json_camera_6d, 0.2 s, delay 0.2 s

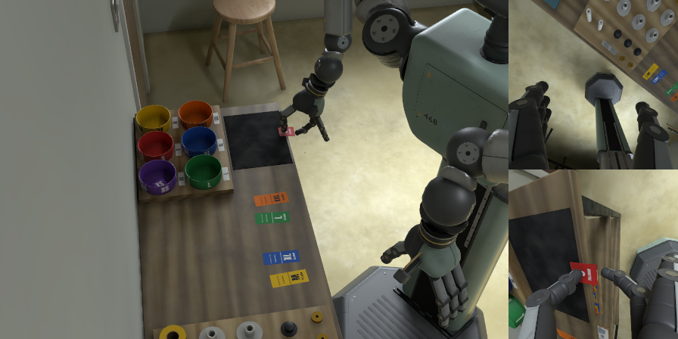R 113 -118 1919, -38 66 64, 92 16 37, 28, tips 0 -26 145, 23 100 132, 0 20 146, -23 103 129. L 291 202 1152, 0 67 74, -65 -57 51, 126, tips 0 76 145, 23 -74 147, 0 -74 147, -23 -74 147. Base. Camera 2172, 0 -67 -74
{"right": {"position": [0.113, -0.118, 1.919], "rotation": [-0.141, -0.729, 0.670, 0.915, 0.162, 0.369], "gripper": 0.028, "thumb": [0.000, -0.026, 0.145], "index": [0.023, 0.100, 0.132], "middle": [0.000, 0.020, 0.146], "ring": [-0.023, 0.103, 0.129]}, "left": {"position": [0.291, 0.202, 1.152], "rotation": [-0.763, 0.480, -0.432, -0.646, -0.567, 0.510], "gripper": 0.126, "thumb": [0.000, 0.076, 0.145], "index": [0.023, -0.074, 0.147], "middle": [0.000, -0.074, 0.147], "ring": [-0.023, -0.074, 0.147]}, "base": [0.000, 0.000, 0.000]}

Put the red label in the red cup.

{"right": {"position": [0.111, -0.117, 1.919], "rotation": [-0.140, -0.729, 0.670, 0.932, 0.132, 0.339], "gripper": 0.023, "thumb": [0.000, -0.027, 0.145], "index": [0.023, 0.103, 0.129], "middle": [0.000, 0.013, 0.146], "ring": [-0.023, 0.103, 0.130]}, "left": {"position": [0.290, 0.202, 1.152], "rotation": [-0.763, 0.481, -0.432, -0.646, -0.568, 0.510], "gripper": 0.126, "thumb": [0.000, 0.076, 0.145], "index": [0.023, -0.074, 0.147], "middle": [0.000, -0.074, 0.147], "ring": [-0.023, -0.074, 0.147]}, "base": [0.000, 0.000, 0.000]}
